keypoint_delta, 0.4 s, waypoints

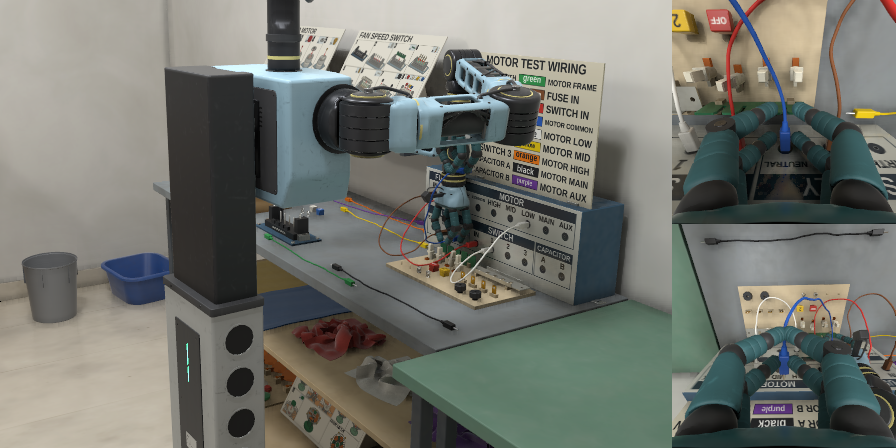R 268 361 1723, 0 100 0, -51 0 86, 0, tips 18 -4 129, 19 5 130, -19 11 131, -19 -11 131. L 288 575 1909, 0 100 0, -51 0 86, 13, tips 18 16 131, 19 -14 130, -19 -16 131, -19 16 131. Base. Camera 1437, 0 27 96, 100 -1 0

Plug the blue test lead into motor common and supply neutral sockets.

R496501506500499500500499500t500522486i500466473m500462473r500538473 L466459489496500505503500493t500502501i500496500m500497501r500502501
